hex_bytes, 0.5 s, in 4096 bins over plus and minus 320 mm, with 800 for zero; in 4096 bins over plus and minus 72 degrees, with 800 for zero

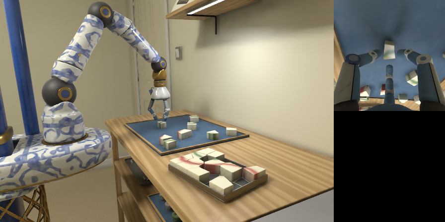R -36 249 1110, 0 100 0, 100 0 5, 38, tips 0 -27 147, 23 14 146, -23 14 147. Base. Camera 310, -1 19 98, 100 4 0

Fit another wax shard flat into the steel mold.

8038078308007F77E6B9D800800800800800800800800800800800800
